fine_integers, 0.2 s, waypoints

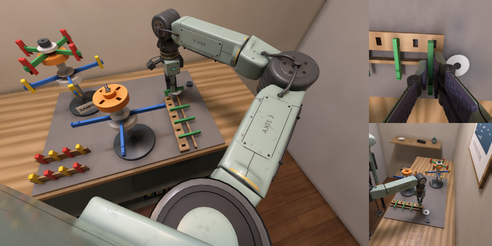R 690 240 99, 0 0 -100, 79 62 0, 7. Base. Camera 225 24 538, 56 19 -81, 33 -95 0
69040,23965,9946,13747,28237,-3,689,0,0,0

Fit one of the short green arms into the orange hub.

66218,24793,14646,11997,29024,-2,42,17,7,-1
